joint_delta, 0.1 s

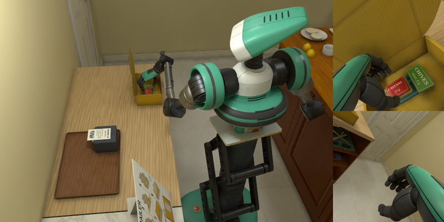R joints -17 30 19 124 58 -59 -33, 421 -298 1020, 33 6 -94, 80 52 31, 42, tips 15 18 124, 21 75 126, 4 75 126, -13 76 122, -27 78 110. L joints 31 13 -15 81 -19 -97 82, 560 306 968, 11 -1 -99, -27 -96 -2, 53, tips 15 -13 125, 21 -81 126, 4 -81 126, -13 -81 121, -27 -83 109. Torso joints 397. Base. Camera -939 700 2126, 71 -24 -66, -32 -95 0

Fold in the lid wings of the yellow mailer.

R491480466516449553473501t500500500i500499500m500500500r500500500l500499500 L494510478547502502456501t500500500i500499500m500500500r500500500l500500500 B500500500
